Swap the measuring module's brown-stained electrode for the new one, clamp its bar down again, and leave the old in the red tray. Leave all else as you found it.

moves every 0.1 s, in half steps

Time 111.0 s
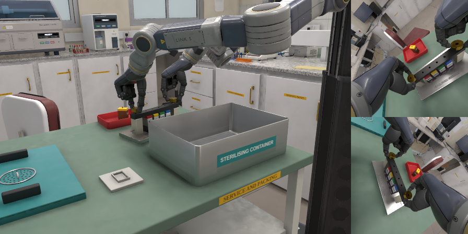C517 R496556504500600500400500508014t515528624i515568626m507545562r490543556l478541551e545527575 L466556477500600500564500423014t515473624i515433626m506455563r490457555l478459551e548498416

Rt500495500i500504500m500499502r500499501l500499501 Lt500505500i500495500m500500502r500501501l500501501
Ri500503499m500499505r500500503l500499504 Lt500503500i500496499m500501506r500501502
Ri500501499m500499506r500498506l500499503 Li500499499m500502507r500502506l500501504
Rm500500506r500499503l501499506 Lm500501507r500501504
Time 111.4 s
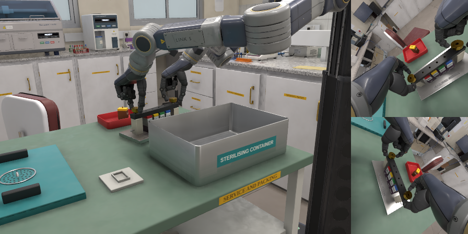C517 R495556504500600500400500509019t515524624i515571625m507544568r490542561l478540555e545527575 L466556477500600500564500423019t515476624i515429625m506457569r490459560l478460553e548498416

Ri500499500m500500506r500497504l501499504 Lm500500502r500501506l501501506
Rm500500505r500498504l501499504 L504498499m500500502r500501505
R506500500m500500502 L506500494m500500502l501501504
R513500506500498500500m500500502r500500502 L517502494500498500500r500500502
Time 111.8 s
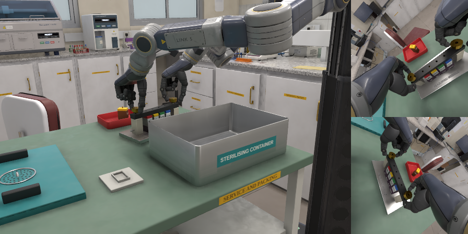C517 R496556504500600500400500508019t515524624i515571625m507544573r490539565l479539559e546527575 L467556476500600500564500423019t515476624i515429625m507457572r490460565l479461559e548499416

R520500523500494500500r500501501 L533500504500492500500m500500502r500500501
R528500533500490500500r500501501 L542498505500488500500m500500502
R538498521500488500500 L542498495500488500500i501506500
R539498502500488500500i500497500 L531498477500488500500e522494478
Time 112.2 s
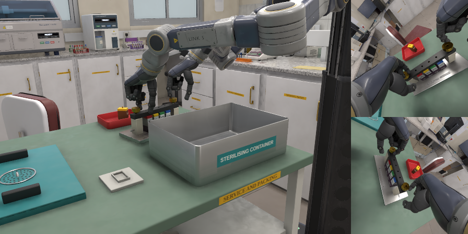C517 R502556509500600500400500501019t515524624i515572625m507544574r490540566l479539559e549530580 L475556475500600500570500429019t515476624i515429626m507457574r490460566l479461559e554499411

R529498478500488500500i500497500 L508498466500488500500i501505499
R514500464500486500500i500497500 L486500464500488500500
R500500456500486500500i501498500 L470500472500488500500
R484502463500488500500 L463500483500488500500
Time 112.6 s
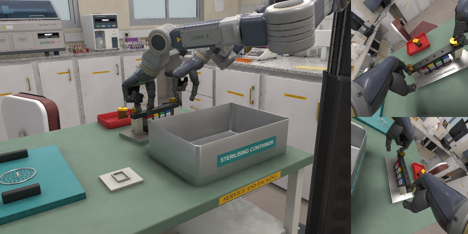C517 R505556502499600500400499492017t515524624i515567625m507544574r490540566l479539559e549530578 L472556468500600500576500436015t515476624i516436624m507457574r490460566l479461559e556498409

R468502481499488498500i500504501e482482495 L464502505500488500500i498495501
R465498503500486500500i500502500 L477500526498486501500i499496501
R475498527498488501500 L500496540498486501500
R490496541498488501500i500501500 L521494544498488501500e487484506
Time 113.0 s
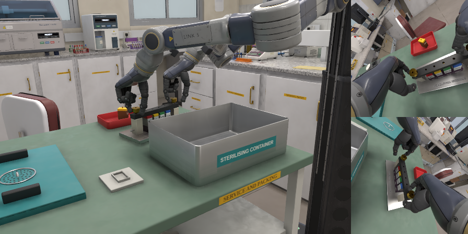C517 R497556503500600500402500482019t515524624i516571626m507544574r490540566l479539559e547528580 L467556473500600500583500444019t515476624i514428626m507457574r490460566l479461559e551497412

R500496546500488500500 L533496542500490500500e492486502
R510498545500488500500 L542498531500490500500e503492495
R527500531500488500500i499496499 L542498507500488500500i501507499
R537500509500488500500i499496499 L535498484500488500500i501507499
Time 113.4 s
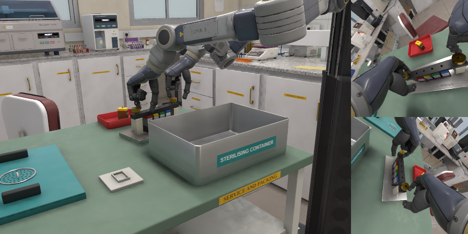C517 R500556511500600500404500473019t515524624i515571625m507544574r490540566l479539559e551531588 L475556478500600500587500451018t515476624i515429625m507457574r490460566l479461559e552494410

R533500485500488500500i500497499 L517500467500488500500i500505499
R524500469500488500500 L496500463500488500500i500501500
R513500456500486500500 L479500463500488500500
R495502459500486500500i500503501 L470502472500488500500i499496501
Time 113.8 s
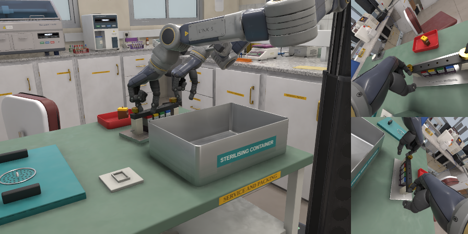C517 R505556505499600500407499464017t515523624i515567624m507544574r490540566l479539559e551531587 L474556470499600500591500459016t515476624i516435624m507457574r490460566l479461559e556495408

R476502472500488500500i500504501 L464502493499486498500i498494501e476494518
R468500492500488500500i500502501 L470500518499488498500i499496501e468492525
R470498518500488500500 L489498537498488501500i500498500e472496524
R478496537498488501500i500501500 L507496546499488503500
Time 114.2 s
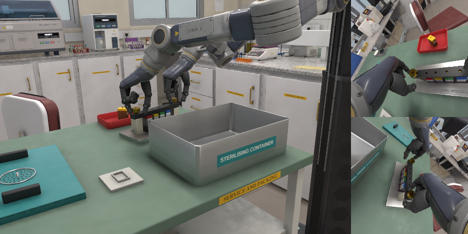C517 R498557504500600500411500455019t515524624i515571626m507544574r490540566l479539559e549528586 L468556474500600500595500469019t515476624i514427626m507457574r490460566l479461559e551494412

R487496544498488501500e508496537 L521494546501488502500i500501500
R500498544500488500500 L531496538500488500500i501504499
R518498536500488500500i499495499 L540498519500488500500i501507499
R532498519500488500500i500496500 L539500496500488500500i501508499
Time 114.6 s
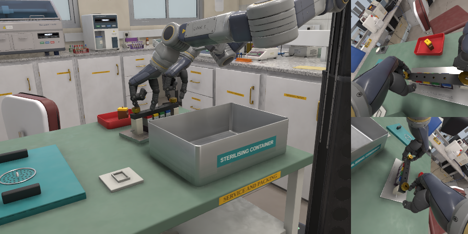C517 R498556512500600499415500447019t515523624i515571625m507544574r490540566l479539559e552529594 L474556480500600500597500478019t515476624i515429625m507457574r490460566l479461559e550495413

R537500496500488500500 L525500473500488500500
R532500477500488500500 L508500461499488498500e516496484
R523502461500488500500 L493500458499488498500e508492491
R507502458500486500500 L478502465500488500500i499498501e498496501
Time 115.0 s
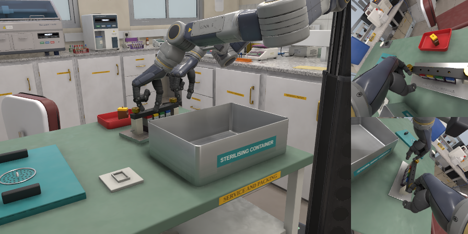C517 R504556508499600499420499440016t515523624i515566625m507544574r490540566l479539559e553530594 L475556473500600500599500487016t515476624i516434625m507457574r490460566l479461559e553495410

R486502464502486499500i500505500 L465502484500488500500i499496501
R471500482500488500500i500503500 L467500509500488500500i499497500
R466498507498488501500 L481498532498488501500
R469496527498488501500 L495496544498488501500
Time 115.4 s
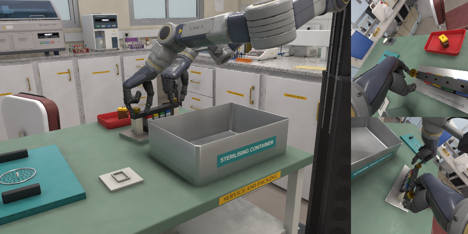C517 R498557505500600500427500432019t515523624i515571625m507544574r490540566l479539559e549527592 L469556474500600499600500496019t515476624i514428625m507457574r490460566l479461559e549496414

R477498539500488500500 L508496550500488500500
R487498544500490500500 L521498546501488502500i501502500
R507498540500490500500 L535498531500490500500i502506500e491502511
R526498527500488500500 L540498508500490500500e503500497
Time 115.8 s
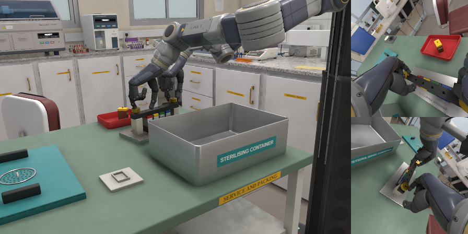C517 R496557513500600500433500426019t515523624i515571625m507544574r490540566l479539559e551526597 L473556482500600500600500505019t515476624i515428626m507457574r490460566l479461559e545497418

R538500507500488500500 L532498481500488500500i501506499e512500486
R537500486500488500500e504502505 L518500465500488500500i500502499
R534502468500486500500e492496494 L503500457500488500500i499499500
R520502460500486500500 L489500459500486500500
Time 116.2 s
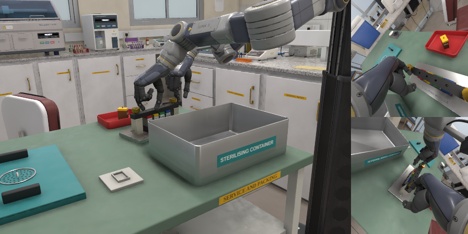C517 R503556511499600499440499420016t515523624i515566624m507544574r490540566l479539559e553527599 L476556476500600500599500514016t515476624i516435624m507457574r490460566l479461559e548497415

R498502461502486499500i500506501 L472502473499486498500i498494501
R476500472502488499500 L465502495499488498500i498494501
R465498495500488500500i499501500 L471500522500488500500i499498500
R463498516498488501500 L483498539498488501500i501500500
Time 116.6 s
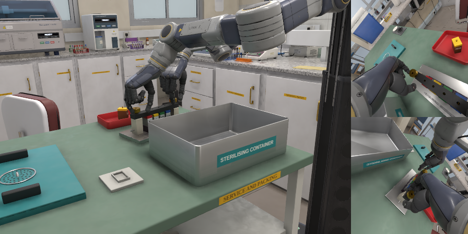C517 R497557506500600500448500414020t515524624i515572625m507544574r490540566l479539559e548524595 L469557475501600500597499525019t515476624i514428625m507457574r490460566l479461559e545497419

R468498530498488501500i500499500 L495496548499488503500i501501500
R478498537500488500500 L509496547501488502500i501503500
R498498539500488500500i500497500 L526498536500488500500i501506499e486500521
R519498532500488500500 L536498514500488500500e494498508
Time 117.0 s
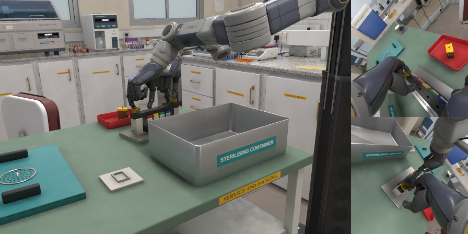C517 R494557513500600500457500410019t515523624i515570626m507544574r490540566l479539559e548522597 L471556484500600500594500533018t515476624i515430625m507457574r490460566l479461559e540498426

R534500514500488500500i500499500 L536498488500488500500i500504499
R541500495500488500500 L529498472500488500500i500501500
R543502478500486500500 L514500460500488500500
R532502464500486500500i500504500 L501500458499488498500i499497501
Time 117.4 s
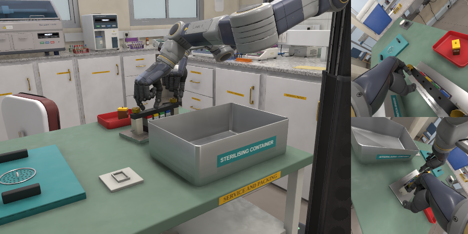C517 R501557513499600499465499406017t515523624i515566625m507544574r490540566l479539559e551524600 L476556479500600500591500541016t515476624i516435624m507457574r490460566l479461559e542499422

R508502460502488499500i500506501e476486478 L483502466499486498500i498495501
R483502468502488499500 L465502484500486500500
R468500485499488498500i500501500 L464500512500488500500
R467498496498488501500 L472498524498490501500i500499500
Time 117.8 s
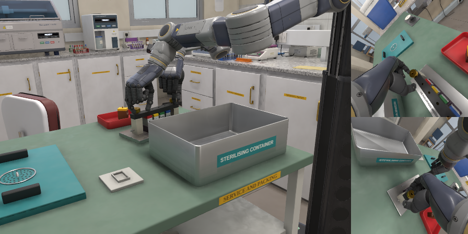C517 R497557506500600500474500403020t515524624i515572626m507544574r490540566l479539559e546521595 L469556476501600500586500550019t515476624i514429625m507457574r490460566l479461559e540499425

R479498494498488501500 L480498515498490501500e480494530
R494498487500490500500i499498500 L487498500501490502500i501502500e489494516
Ri500499500 L496498495501494502500
R503500497 L501498497i500501500
